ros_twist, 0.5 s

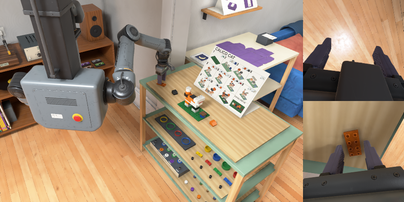R 546 -413 827, 0 0 -100, -88 47 0, 45. L 534 175 602, 0 0 -100, 0 -100 0, 94. Base. Camera -851 -429 1755, 78 5 -62, 8 -100 2

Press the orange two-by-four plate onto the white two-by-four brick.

right_twist: {linear: {x: -0.001, y: -0.001, z: -0.035}, angular: {x: 0.00, y: 0.00, z: 0.00}}
right_gripper: {position: 0.045}
left_twist: {linear: {x: 0.000, y: 0.000, z: 0.000}, angular: {x: 0.00, y: 0.00, z: 0.00}}
left_gripper: {position: 0.094}
cmd_vel: {linear: {x: 0.000, y: 0.000}, angular: {z: 0.000}}
